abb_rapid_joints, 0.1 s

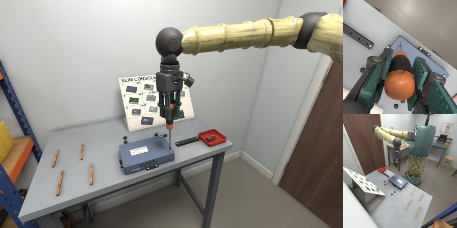R joints 108 60 72 116 97 85 -119, 662 -290 223, 1 -1 -100, 11 99 -1, 30. Torso joints 665. Base. Camera 329 110 472, 57 -70 -44, -77 -63 1
MoveAbsJ [108.4,59.8,72.4,115.8,96.5,84.9,-119.4], vmax, fine, tool0;
g_MoveTo 30.1;
Set_torso [665.3];
Set_base [0.0,0.0,0.0];

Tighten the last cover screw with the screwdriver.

MoveAbsJ [107.9,59.9,72.2,116.0,96.0,84.0,-142.8], vmax, fine, tool0;
g_MoveTo 21.6;
